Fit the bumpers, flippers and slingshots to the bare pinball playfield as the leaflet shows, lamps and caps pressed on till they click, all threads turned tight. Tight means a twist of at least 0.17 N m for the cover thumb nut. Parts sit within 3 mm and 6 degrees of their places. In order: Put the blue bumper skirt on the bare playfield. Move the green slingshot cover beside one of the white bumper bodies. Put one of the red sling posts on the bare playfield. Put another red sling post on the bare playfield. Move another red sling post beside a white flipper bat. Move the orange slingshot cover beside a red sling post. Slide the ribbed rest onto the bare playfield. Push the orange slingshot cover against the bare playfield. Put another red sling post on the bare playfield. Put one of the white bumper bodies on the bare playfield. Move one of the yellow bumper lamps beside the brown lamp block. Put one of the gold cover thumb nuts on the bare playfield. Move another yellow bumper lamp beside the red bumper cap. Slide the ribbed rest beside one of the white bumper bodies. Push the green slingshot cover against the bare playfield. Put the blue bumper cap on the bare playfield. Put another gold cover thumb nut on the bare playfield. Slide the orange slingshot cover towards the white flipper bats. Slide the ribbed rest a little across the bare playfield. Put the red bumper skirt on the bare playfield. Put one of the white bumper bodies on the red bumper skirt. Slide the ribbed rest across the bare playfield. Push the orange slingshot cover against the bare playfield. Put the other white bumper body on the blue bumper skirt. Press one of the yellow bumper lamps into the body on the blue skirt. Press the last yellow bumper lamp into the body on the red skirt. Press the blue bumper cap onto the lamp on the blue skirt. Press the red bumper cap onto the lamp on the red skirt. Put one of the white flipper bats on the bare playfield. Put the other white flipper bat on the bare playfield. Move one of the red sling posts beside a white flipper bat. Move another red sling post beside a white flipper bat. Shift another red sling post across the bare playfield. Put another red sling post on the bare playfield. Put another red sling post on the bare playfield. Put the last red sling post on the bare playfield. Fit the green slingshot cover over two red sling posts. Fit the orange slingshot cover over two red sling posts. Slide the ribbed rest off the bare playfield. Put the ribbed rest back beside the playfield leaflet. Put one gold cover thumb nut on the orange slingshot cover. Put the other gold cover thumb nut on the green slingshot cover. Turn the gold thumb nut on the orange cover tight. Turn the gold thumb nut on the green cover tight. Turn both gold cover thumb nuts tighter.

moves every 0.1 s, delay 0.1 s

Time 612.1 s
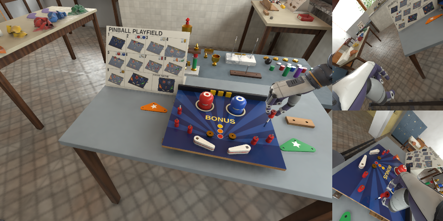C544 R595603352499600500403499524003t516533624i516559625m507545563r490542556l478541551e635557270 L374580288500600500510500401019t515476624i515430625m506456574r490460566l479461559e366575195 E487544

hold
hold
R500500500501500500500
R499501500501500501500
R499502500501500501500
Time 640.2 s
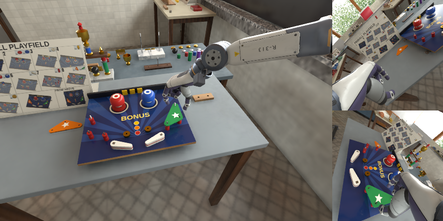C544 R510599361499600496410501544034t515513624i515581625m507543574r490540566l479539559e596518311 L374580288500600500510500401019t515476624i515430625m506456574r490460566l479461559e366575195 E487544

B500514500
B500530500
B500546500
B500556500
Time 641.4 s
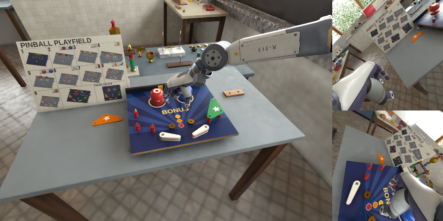C544 R510599361499600496410501544034t515513624i515581625m507543574r490540566l479539559e595518311 L374580288500600500510500401019t515476624i515430625m506456574r490460566l479461559e365576195 E487544

hold
hold
hold
hold
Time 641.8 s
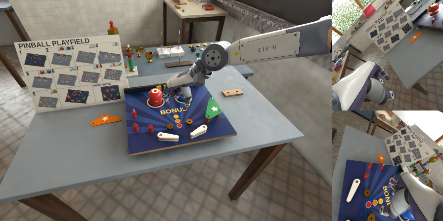C544 R510598361499600496410501544034t515513624i515581625m507543574r490540566l479539559e596518311 L374580288500600500510500401019t515476624i515430625m506456574r490460566l479461559e366575195 E487544

hold
hold
hold
hold
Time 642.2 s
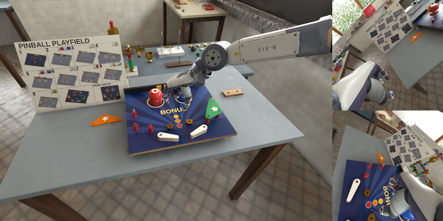C544 R510598361499600496410501544034t515513624i515581625m507543574r490540566l479539559e595518311 L374580288500600500510500401019t515476624i515430625m506456574r490460566l479461559e366575195 E487544

R499499500
R494497502501499502500
R485494504502498505500e495500503
R475490506503497508500e490499506
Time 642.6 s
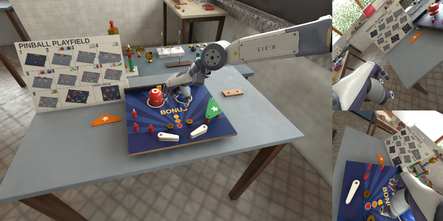C544 R507597361496600497410497543034t515513624i515581625m507543574r490540566l479539559e595519312 L374580288500600500510500401019t515476624i515430625m506456574r490460566l479461559e366575195 E487544

R466484508505496510500e485498508
R457479510507496513500e482500510
R449474513509496516500e479502511
R442469516510497518500e475503513
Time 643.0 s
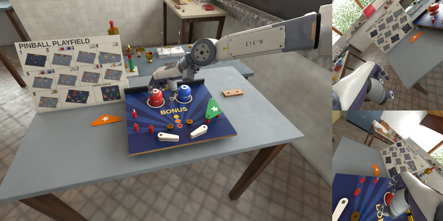C544 R491590366479598505409479537034t515513624i515581625m507543574r490540566l479539559e588518316 L374580288500600500510500401019t515476624i515430625m506456574r490460566l479461559e366576195 E487544

R438465518512499520500e471504514
R435462520513502520500e468505514
R435460521513505521500e465507514
R437459523513508520500
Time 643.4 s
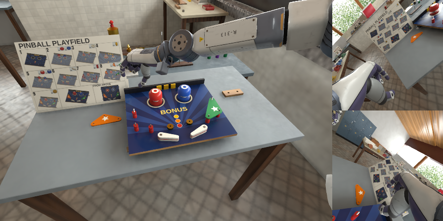C544 R462572376453585523421447532034t515513624i515581625m507543574r490540566l479539559e575520321 L374580288500600500510500401019t515476624i515430625m506456574r490460566l479461559e366575195 E487544

R441463525512512518500e461511513
R446468524510516515500e459514512
R452476523507519511500e458516510
R459487520503521506500e458518508
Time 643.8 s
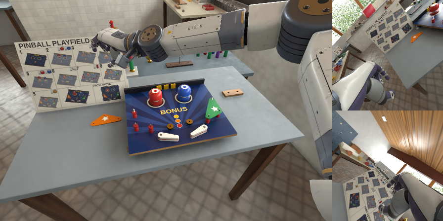C544 R442560386446572544439431540034t515513624i515581625m507543574r490540566l479539559e559524326 L374580288500600500510500401019t515476624i515430625m506456574r490460566l479461559e366575195 E487544

R465499515499522502500e457519506
R472511509494521497500e458521505
R478521502490519492500e461520502
R484528497486518489500e462520500
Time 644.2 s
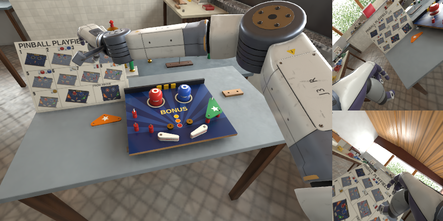C544 R432564390460577550449437558034t515513624i515581625m507543574r490540566l479539559e543531328 L374580288500600500510500401019t515476624i515430625m506456574r490460566l479461559e366575195 E487544

R490532492483516487500e465518498
R496532488480514487500e470516497
R502531486479511487500e477512496
R505529484478509488500e480511496
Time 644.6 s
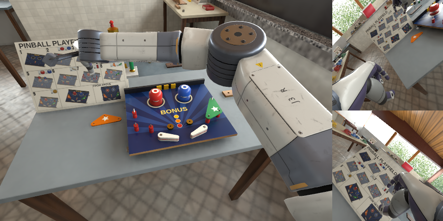C544 R431577385483593533454463581034t515513624i515581625m507543574r490540566l479539559e531538327 L374580288500600500510500401019t515476624i515430625m506456574r490460566l479461559e366575195 E487544

R507524483479507489500e483510497
R506520483481505491500
R505516484484503493500
R504512487488502494500
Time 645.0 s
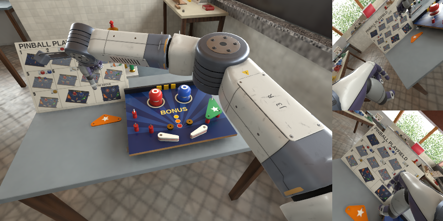C544 R434586378496600508457491590034t515513624i515581625m507543574r490540566l479539559e526542326 L374581288500600500510500401019t515476624i515430625m506456574r490460566l479461559e366576195 E487544

R503507490492501496500
R501503495495500498500
hold
R500500500
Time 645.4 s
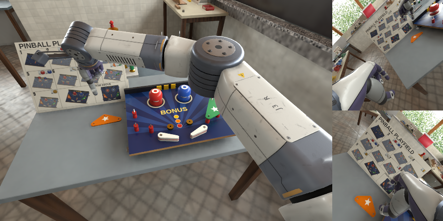C544 R435588374500600499457500591034t515513624i515581625m507543574r490540566l479539559e524542326 L374581288500600500510500401019t515476624i515430625m506456574r490460566l479461559e366576195 E487544

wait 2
R500506501501501500500t500492500i500508500
R500515501
R500532500
R500545500
